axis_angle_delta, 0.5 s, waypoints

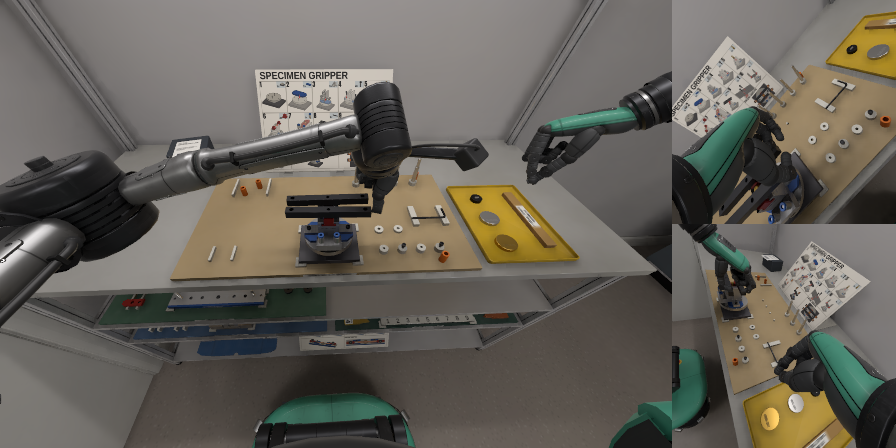R 475 -398 204, -24 24 -94, 71 70 0, 0, tips 10 45 123, 21 48 124, 6 44 69, -10 41 61, -21 40 55. L 472 -109 159, 2 0 -100, -95 30 -2, 10, tips 17 -29 106, 18 -64 108, 6 -44 74, -10 -40 66, -21 -39 59. Base. Head -3 40. Camera 146 -5 457, 67 -4 -74, -5 -100 1

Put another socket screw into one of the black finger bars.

right position: 0.0 0.0 0.0; rotation: 0.14 -0.94 -0.32 0.3; gripper: 0.0; thumb: 0.2 0.1 0.0; index: 0.1 0.0 0.0; middle: 0.0 0.0 0.1; ring: 0.0 0.0 0.0; little: 0.1 -0.1 0.2
left position: -1.4 -6.1 -1.3; rotation: -0.08 -0.05 -1.00 10.8; gripper: 0.6; thumb: 0.0 -0.2 0.0; index: 0.0 0.4 -0.1; middle: 0.0 0.0 0.0; ring: 0.0 0.0 0.0; little: 0.0 0.0 0.0
base: 0.0 0.0 0.0
head: 0.1 -0.7
